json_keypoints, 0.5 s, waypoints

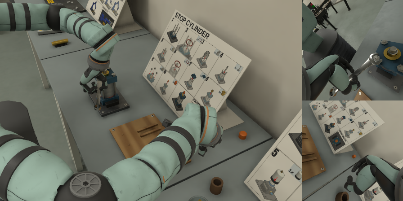R 584 -344 108, 0 0 -100, 94 34 0, 6, tips 15 26 91, 15 53 92, 6 36 62. L 409 11 123, 32 -5 -95, 90 -30 32, 3, tips 15 -27 91, 15 -47 92, 5 -38 53. Camera 221 -711 687, 36 68 -64, 88 -47 0
{"right": {"points": [583.7, -343.8, 228.0, 571.4, -348.3, 108.0, 596.2, -339.3, 108.0], "thumb": [15.1, 25.6, 90.5], "index": [14.8, 53.1, 91.8], "middle": [5.6, 36.1, 62.5]}, "left": {"points": [370.7, 16.8, 236.2, 418.9, 7.7, 126.1, 398.4, 14.5, 119.0], "thumb": [14.6, -27.0, 91.1], "index": [15.4, -47.2, 91.6], "middle": [5.3, -37.5, 53.1]}}

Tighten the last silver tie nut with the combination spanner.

{"right": {"points": [583.6, -343.9, 228.0, 571.4, -348.5, 108.0, 596.1, -339.6, 108.0], "thumb": [14.9, 24.8, 90.4], "middle": [5.6, 36.2, 62.6]}, "left": {"points": [363.9, 25.5, 236.5, 409.3, 11.6, 125.9, 392.1, 19.7, 119.6], "thumb": [15.9, -34.2, 87.7], "index": [16.4, -42.4, 89.6]}}
